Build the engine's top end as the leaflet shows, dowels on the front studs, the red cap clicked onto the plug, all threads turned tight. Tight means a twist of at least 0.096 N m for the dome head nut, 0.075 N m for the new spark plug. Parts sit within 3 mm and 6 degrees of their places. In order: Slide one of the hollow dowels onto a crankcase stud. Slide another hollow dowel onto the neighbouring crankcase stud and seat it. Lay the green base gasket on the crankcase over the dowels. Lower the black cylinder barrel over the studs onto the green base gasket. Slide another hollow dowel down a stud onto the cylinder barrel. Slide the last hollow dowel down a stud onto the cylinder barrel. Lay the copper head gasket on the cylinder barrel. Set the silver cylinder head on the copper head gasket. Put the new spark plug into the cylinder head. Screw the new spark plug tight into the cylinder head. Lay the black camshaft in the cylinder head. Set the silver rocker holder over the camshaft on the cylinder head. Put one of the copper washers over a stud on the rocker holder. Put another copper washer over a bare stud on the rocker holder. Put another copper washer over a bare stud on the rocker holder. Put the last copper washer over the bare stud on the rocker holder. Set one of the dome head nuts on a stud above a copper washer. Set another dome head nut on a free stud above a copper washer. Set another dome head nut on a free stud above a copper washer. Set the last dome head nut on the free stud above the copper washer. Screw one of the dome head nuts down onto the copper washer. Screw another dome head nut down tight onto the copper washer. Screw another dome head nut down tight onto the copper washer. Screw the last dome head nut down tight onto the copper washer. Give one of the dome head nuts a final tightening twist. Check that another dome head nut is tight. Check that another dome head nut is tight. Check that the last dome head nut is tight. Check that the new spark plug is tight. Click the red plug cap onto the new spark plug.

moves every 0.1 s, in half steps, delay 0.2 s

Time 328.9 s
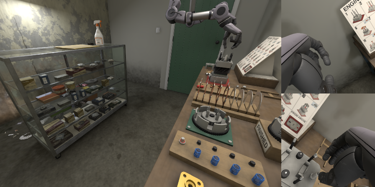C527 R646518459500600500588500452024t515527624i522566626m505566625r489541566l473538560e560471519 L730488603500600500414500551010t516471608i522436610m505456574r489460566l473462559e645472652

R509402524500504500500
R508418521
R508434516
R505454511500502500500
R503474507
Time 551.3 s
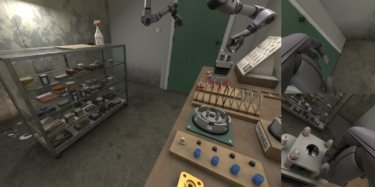C527 R665529473500600500426500567007t515535624i521559625m505554625r489540563l473538557e610456464 L605488634500600500406500467013t515473609i523434610m505457574r489460566l473463559e514472600

R498502499500578500500t502514496i499491497r500501497l500500498
R498502499500602500500t503516494i499490496m500494497l500501498
R498502499501612498500t503518494i499489496m500493497r500501498l500501498
R497502501501616498500t503519493r500501498l500501498
R497502501501618498500l500501498
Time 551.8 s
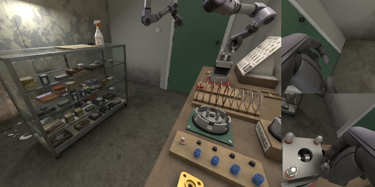C527 R665529473499600499474501597005t514535624i521558625m505553624r488541558l473538554e598461450 L606488634500600500406500467013t515473609i523434610m505457574r489460566l473463559e514472600

R497502503501618498500t504519493r500501499
R497502503501616498500
R498502504501616498500
R498502504501616498500
R500500504499616497500
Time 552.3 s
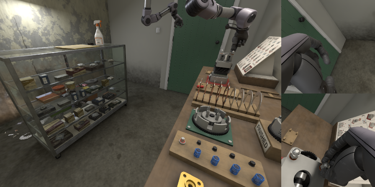C527 R665529473499600499573501568005t514535624i521558625m505553624r488542556l472540551e571468442 L606488634500600500406500467013t515473609i523434610m505457574r489460566l473463559e514472600

R500500504498616499500
R502500505498618499500
R502500505498618499500i499488495m500494497r500501499
R502500505498616499500
R505500504498616499500
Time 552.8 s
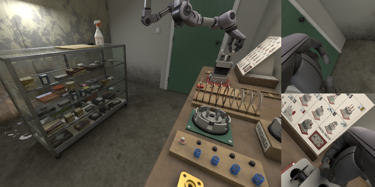C527 R665529473499600501590501457005t514535624i521558625m505553625r488542556l472540551e564475471 L605488634500600500406500467013t515473609i523434610m505457574r489460566l473463559e514472599

R505500504497616501500
R505500504497618501500
R505500503497616501500
R505498503499608502500
R504498502499590502500t506519493
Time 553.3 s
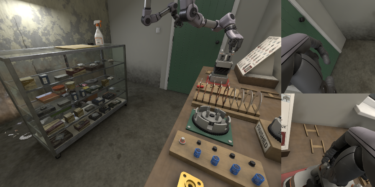C527 R665529473500600501515501401005t513535624i521557625m505553624r488543555l472540551e581471484 L605488634500600500406500467013t515473609i523434610m505457574r489460566l473463559e514472599

R504498500499564502500
R504498500499528502500
R504498500500508500500
hold
hold
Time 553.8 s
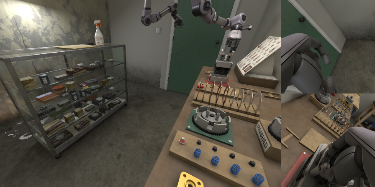C527 R665529473499600500449500414005t515536624i521558625m505553625r488543555l472540551e599463487 L605488634500600500406500467013t515473609i523434610m505457574r489460566l473463559e514472599

R504498500500498500500t502510497i499494498m500497499
R504500500t499500500i500499500m500499500
R504500500500496500500t500499500i500501500m500501500
R504500500500494500500
R504500500501486498500t501500500i500501500m500501500
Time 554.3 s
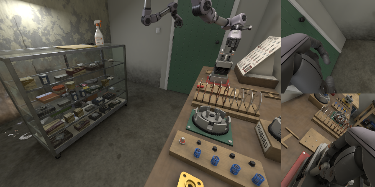C527 R665529473499600500449500414008t514534624i522559626m505554625r488543555l472540551e599463487 L605488634500600500406500467013t515473609i523434610m505457574r489460566l473463559e514472600

R504500500501472498500t501499500i500501500m500501500
R502500501500452500500t501495500i500505500m500505500
R502500501500432500500t501492500i501507500m500512499r500498505l500499504
R502500501500410500500t500494500i500505500m500513499r500499505
R499500502500392500500t500498500r500499505l500499505
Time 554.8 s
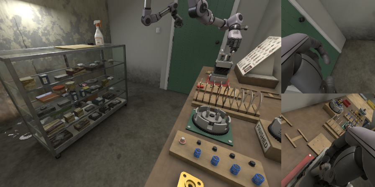C527 R665529473500600501482501402018t515529624i522564625m505561625r488543556l472539552e590468486 L605488634500600500406500467013t515473609i523434610m505457574r489460566l473463559e514472600

R497502503501384498500m500501501r500499505l500499504
R497500501501384498500r500499505l500499504
R498500499501382498500m500497501r500499504
R498500499501382498500
R498500499501386498500m500499500
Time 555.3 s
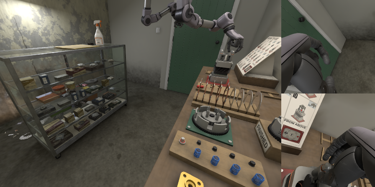C527 R665529474499600500577501437025t515527624i522567626m505567625r489541565l473538559e566474475 L605488634500600500406500467013t515473609i523434610m505457574r489460566l473463559e514472600

R498500499501384498500
R498500499503384499500
R498500499503382499500
R500498500502384501500
R500498500504384502500
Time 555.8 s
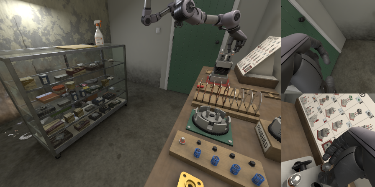C527 R665529473500600499592501539024t515527624i522567626m505566626r489540566l473538559e564471450 L605488634500600500406500467013t515473609i523434610m505457574r489460566l473463559e514472600

R501498498504382502500
R501498498504382502500
R503498499503384503500
R502498501503386503500
R501496503503398503500
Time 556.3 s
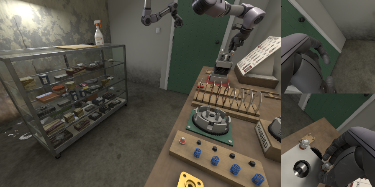C527 R665529473501600499509501600024t515527624i522567626m505566626r489540566l473538559e587463443 L605488634500600500406500467013t515473609i523434610m505457574r489460566l473463559e514472599

R499496502501422503500
R497498501501454503500
hold
hold
hold
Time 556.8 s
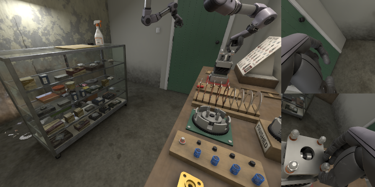C527 R665529473500600501451500587024t515527624i522567626m505566626r489540566l473538559e603459455 L605488634500600500406500467013t515473609i523434610m505457574r489460566l473463559e514472599

R500500500500468500500
R501500498500442500500
R503496503500456500500
R500498500497482501500
R498500499
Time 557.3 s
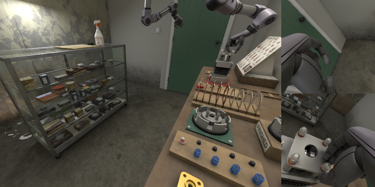C527 R665529473500600501431499572024t515527624i522567626m505566626r489540566l473538559e608457460 L606488634500600500406500467013t515473609i523434610m505457574r489460566l473463559e514472599

hold
hold
hold
Rt500503500i500496500m500496500
Rt500504500i499494500m500494500
Rt500504500
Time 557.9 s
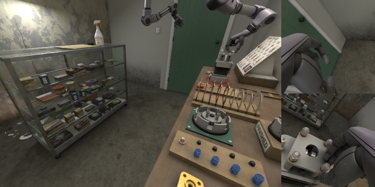C527 R665529473500600500429500570024t515527624i522567626m505566626r489540566l473538559e610456463 L605488634500600500406500467013t515473609i523434610m505457574r489460566l473463559e514472600

Rt500504501i499494500m500494500
Rt500503501i499494500m500494500
Rt500504500i499494500m500494500
Rt500507499i500499499m500494499
Rt500506498i500495498m500498498
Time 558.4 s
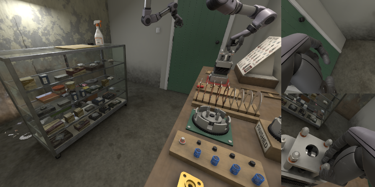C527 R665529473500600500429500570011t515532625i521559626m505558626r489540566l473538559e610456463 L605488634500600500406500467013t515473609i523434610m505457574r489460566l473463559e514472600

Rt501514496i499491497m500495497r500500498l500500498
Rt502517494i499489496m500494496r500500497
R500500500500506500500l500500497
R500500500500514500500i499489496m500493497r500500497
R500500500500532500500r500500497l500500498
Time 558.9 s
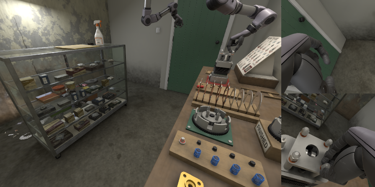C527 R665529473500600500430500571006t515535625i521558626m505555625r489540563l473538557e609457462 L605488634500600500406500467013t515473609i523434610m505457574r489460566l473463559e514472600

R500500500500554500500l500500498
R500500500501578498500r500500497l500500498
R500502500501598498500t502517494i499488496l500501498
R498502499501612498500t502519493i499487495r500501497l500501498
R499502502501614498500t503521492i499486495m500492496l500501498
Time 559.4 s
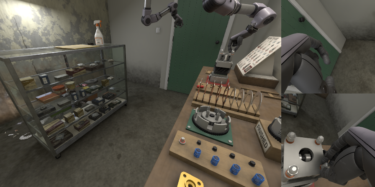C527 R665529473500600499471501596006t515535624i521558626m505554625r489540559l473538554e600460453 L605488634500600500406500467013t515473609i523434610m505457574r489460566l473463559e514472600

R499502502501614498500t503522492i499485495l500501498
R499502502501612498500r500501499
R499502502501614498500l500501499
R499502502501614498500
R499500502499616497500
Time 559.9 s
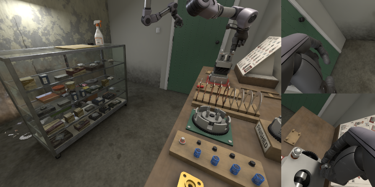C527 R665529473499600500576501565005t514535624i521557626m505554625r488542556l472540551e570468443 L605488634500600500406500467013t515473609i523434610m505457574r489460566l473463559e514472600

R501500503498616499500
R501502503498612499500
R501502503496612498500
R501500503496616500500
R501500503497616501500
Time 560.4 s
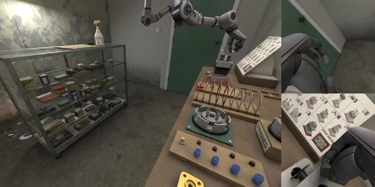C527 R665529473499600501597501475005t514535624i521557626m505554625r488542556l472540551e561474462 L605488634500600500406500467013t515473609i523434610m505457574r489460566l473463559e514472599

R502500501497616501500
R502500501497612501500t505522491i499486494r500501499
R502500501497614501500
R502500501499612502500
R502500501498608504500
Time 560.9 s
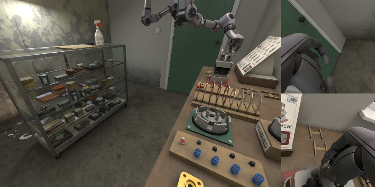C527 R665529473501600501526501403005t514535624i521557626m505554625r488543556l472540551e576473482 L605488634500600500406500467013t515473609i523434610m505457574r489460566l473463559e514472599

R502498501498592504500
R502498501499560502500
R502498501499530502500
hold
hold
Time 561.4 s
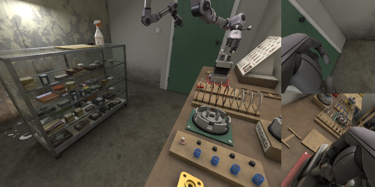C527 R665529473500600500449500414005t516536624i521558626m505554625r488543555l472540551e599463487 L605488634500600500406500467013t515473609i523434610m505457574r489460566l473463559e514472599

Rt502514495i499489496m500496498
R503500499500498500500t500505499i500496499m500499500
R503500499500496500500t500499500i500501500m500501500
R502500501500494500500
R502500501500486500500m500501500
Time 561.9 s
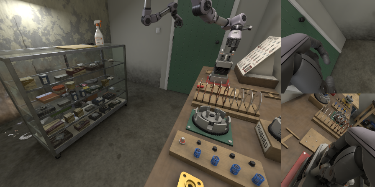C527 R665529473500600500449500414007t515534625i521559626m505555625r488543555l472540551e599463487 L605488634500600500406500467013t515473609i523434610m505457574r489460566l473463559e514472600

R503500499500474500500t500499500i500500499m500501500
R503500499500452500500t500497500i500502500m500503500
R502500501501432498500t500493499i501507499m500509499r500499503l500499502
R499500502501410498500t500493499i501508499m500511499r500497506l500498505
R499500502500392500500t500496500i500505499m500510499r500498507l501498506
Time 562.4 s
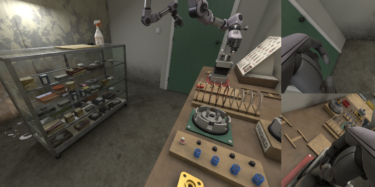C527 R665529473500600500475500403013t515532624i522561626m505559625r488543555l472540551e594466487 L605488634500600500406500467013t515473609i523434610m505457574r489460566l473463559e514472600

R497502501500384500500i500501500m500503501r500498506l500499505
R498502499500382500500m500499501r500500505l500500503
R496500498501386498500r500500503l500500502
R497500501501386498500
R497500501503382499500
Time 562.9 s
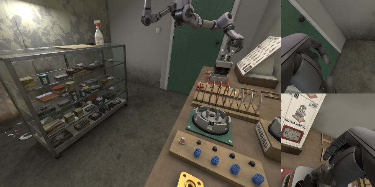C527 R665529473499600500570501428025t515527624i522567625m505567625r489540565l473538558e570474478 L605488634500600500406500467013t515473609i523434610m505457574r489460566l473463559e514472600

R498500499503384499500
R499500497503384499500
R499502497502382501500
R501500498504384502500
R500498500504384502500
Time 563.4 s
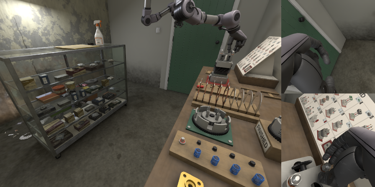C527 R665529473500600499596501529025t515527624i522567625m505567625r489540565l473538559e562473455 L605488634500600500406500467013t515473609i523434610m505457574r489460566l473463559e514472600

R498498499504384502500
R498498499504382502500
R501498498503382503500
R503498499503386503500
R501496503503398503500
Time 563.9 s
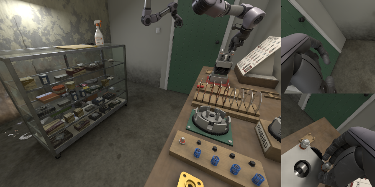C527 R665529473501600499509501600025t515527624i522567625m505567625r489540565l473538559e587463443 L605488634500600500406500467013t515473609i523434610m505457574r489460566l473463559e514472599

R499496502501420503500
R497498501500454504500
R497498501500484504500
hold
hold
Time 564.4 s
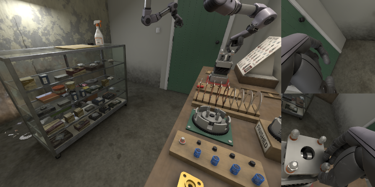C527 R665529473501600500452500587025t515527624i522567625m505567625r489540565l473538559e602460455 L605488634500600500406500467013t515473609i523434610m505457574r489460566l473463559e514472599

R501502498497458501500
R501502498498422499500
R504496506502442501500
R499498502499478502500
hold
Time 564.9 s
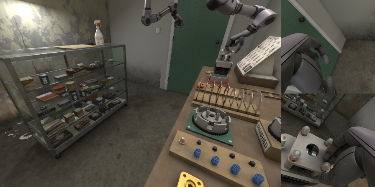C527 R665529473501600501425500566025t515527624i522567625m505567625r489540565l473538559e609457462 L606488634500600500406500467013t515473609i523434610m505457574r489460566l473463559e514472599

hold
hold
hold
Rt500503500i500497500m500497500
Rt500504500i500495500m500495500
Rt500504500m500495500
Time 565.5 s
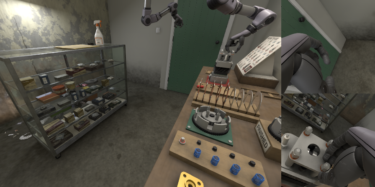C527 R665529473500600500422500563023t515528624i522566625m505566625r489540565l473538559e612455465 L605488634500600500406500467013t515473609i523434610m505457574r489460566l473463559e514472600

Rt500504500i500495500m500495500
Rt500504500i500495500m500495500
Rt499504500i500495500m500495500
Rt499504500m500495500
Rt500499500i500500499m500495500
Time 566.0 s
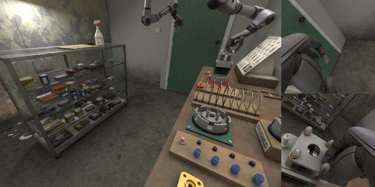C527 R665529473500600500422500563011t515533624i522560626m505559625r489540565l473538559e612455465 L605488634500600500406500467013t515473609i523434610m505457574r489460566l473463559e514472600

Rt501504499i500496499m500498499
Rt501513496i499492498m500496497r500500498l500500499
Rt501517494i499490497m500495496r500500497l500500497
hold
R500500500500504500500t502515495m500494498r500500497
R500500500500514500500i499490497m500494498r500500497l500500498
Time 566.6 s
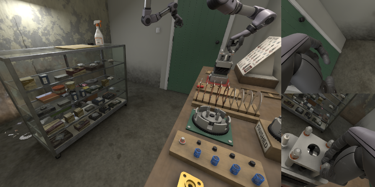C527 R665529473500600500423500563006t515535624i521558626m505555625r489540563l473538557e612455465 L605488634500600500406500467013t515473609i523434610m505457574r489460566l473463559e514472600

R500500500500534500500t502515495l500500498
R498500499500554500500t502516495r500501497l500500498
R498500499500578500500i499490496l500501498
R498502499501600498500t503518494i499489496m500494497r500501497l500501498
R498502499501614498500t504520492i499488495m500493496l500501498
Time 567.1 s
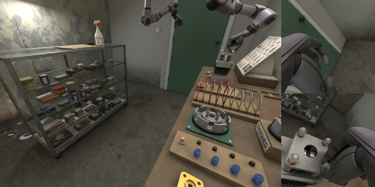C527 R665529473500600499445500584006t514535624i521558626m505554625r488541559l473538554e603459456 L605488634500600500406500467013t515473609i523434610m505457574r489460566l473463559e514472600

R497500501501618498500t504521492i499487495r500501498l500501498
R497500501501620498500
R499502502501616498500r500501499l500501499
R499502502501616498500m500492496
R499500502501618498500
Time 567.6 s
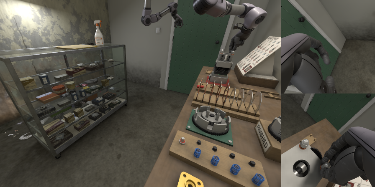C527 R665529473499600499546501589006t514536624i521558626m505555625r488542556l472539551e576466441 L605488634500600500406500467013t515473609i523434610m505457574r489460566l473463559e514472600

R499500502499618497500
R501500503499616497500
R501500503498618499500
R501500503496616498500
R501500503496616498500
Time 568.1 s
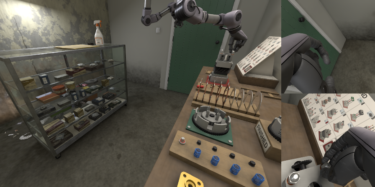C527 R665529473499600501600501500005t514536624i521558626m505554624r488543556l472540551e561474461 L605488634500600500406500467013t515473609i523434610m505457574r489460566l473463559e514472599

R501500503498616499500
R503500503497618501500
R504500502497618501500
R502500501497618501500
R502498501497614501500
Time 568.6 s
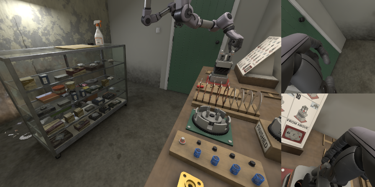C527 R665529473500600501556501417005t514536624i521558626m505554624r488543556l472540551e570474479 L605488634500600500406500467013t515473609i523434610m505457574r489460566l473463559e514472599

R502498501498606504500t505521492m500493497
R502498501498590504500
R502498501499564502500
R502498501499528502500
R503498499499508502500
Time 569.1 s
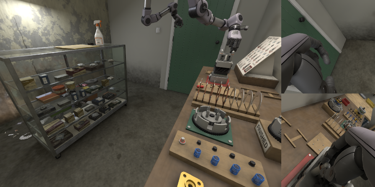C527 R665529473500600500455500411005t515536624i521558626m505554625r488543556l472540551e598464487 L605488634500600500406500467013t515473609i523434610m505457574r489460566l473463559e514472599

Rt504518494m500495498
Rt504514495i499489496m500496498
Rt502507498i500494498m500498499
R502500501500498500500t500501500i500499500m500499500
Rt499500500i500501500m500501500
R502500501501496498500t500500499
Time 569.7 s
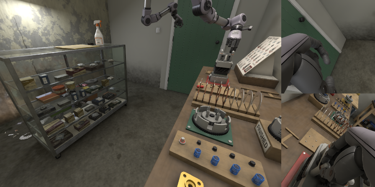C527 R665529473499600500448499414007t515535624i521559626m505555625r488543556l472540551e600463487 L605488634500600500406500467013t515473609i523434610m505457574r489460566l473463559e514472600

R503500499501490498500t500500499i500501499m500501499
R501500498500480500500t500499500m500501500
R502500501500464500500t500495500i500505500m500506500
R502500501500444500500t501491500i501507500m500512500r500498505l500499504
R500500500500420500500t501494500m500512500r500497506
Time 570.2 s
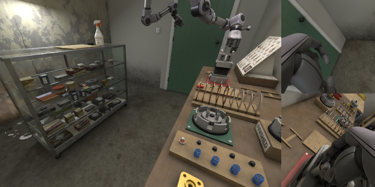C527 R665529473500600500459500409011t514533624i522561625m505557625r488543556l472540551e597464487 L605488634500600500406500467013t515473609i523434610m505457574r489460566l473463559e514472600

R499502502500400500500t500498500i500502500m500507500r500497507l500499504
R497502501500388500500m500501500r500499506l500499504
R497500501501384498500m500498500l500499504
R498500499501384498500
R496500500501382498500l500499502
